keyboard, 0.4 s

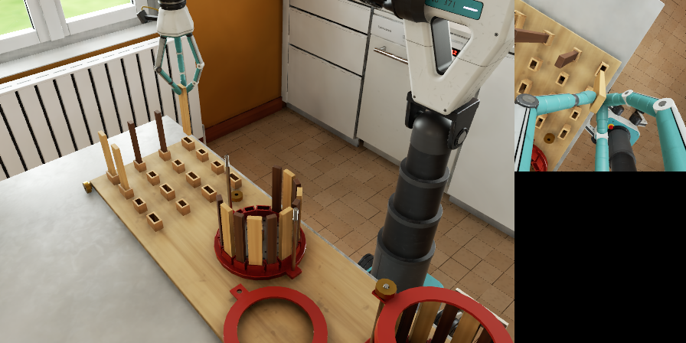R -190 543 1008, 0 100 0, 77 0 64, 3, tips 0 -12 198, 4 5 197, -3 5 197. Base. Camera 1635, -1 62 78, 100 2 0

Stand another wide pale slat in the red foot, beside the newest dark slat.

> d49 r5 s69 q12 z29 thumb 0 -1 0 index 2 -2 0 middle -1 -1 0
